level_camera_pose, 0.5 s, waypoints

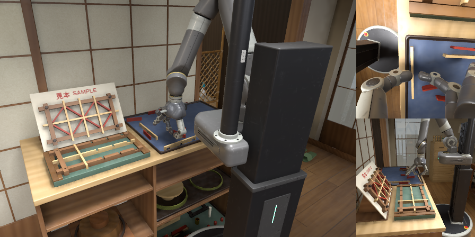R -7 564 1074, -3 100 3, -56 -4 82, 12, tips 0 -19 158, 30 125 157, 0 16 160, -30 125 157. Base. Camera 1432, 1 41 91, 100 -3 0
R498641518497600503444496582012t500500500i500500500m500500500r500500500 B500500500

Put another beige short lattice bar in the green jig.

R503644520498600503439497579012t500499500m500501500
